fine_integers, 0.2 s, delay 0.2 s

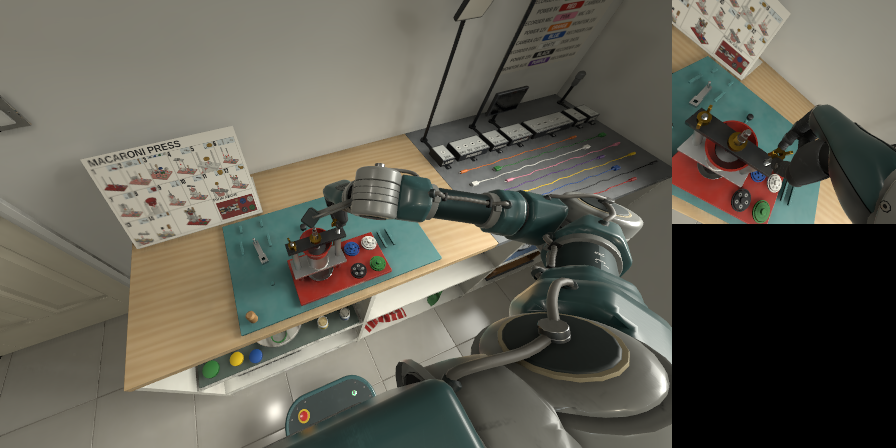R 446 -156 267, 1 0 -100, 100 8 1, 4, tips 15 34 124, 15 61 126, 7 45 63, -10 43 56, -22 42 51. Base. Camera 119 -30 762, 53 -20 -82, -36 -93 0
44618,-15594,26745,21319,23001,138,402,1542,3396,12417,1539,6077,12575,681,4520,6296,-1043,4309,5566,-2203,4176,5102,0,0,0

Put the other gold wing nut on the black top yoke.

44193,-15813,25824,21422,22973,4,0,1610,4433,12106,1720,4845,12191,678,4520,6284,-1065,4343,5539,-2144,4107,5120,0,-4,-2
